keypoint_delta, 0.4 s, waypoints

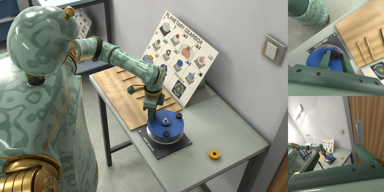R 140 549 267, 32 7 94, 94 6 -33, 110. L 37 959 906, 0 100 1, 27 -1 96, 34. Base. Camera 1867, 0 69 73, 100 0 0

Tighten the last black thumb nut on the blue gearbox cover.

R500499500 L500501500450499490548499510 B500500499
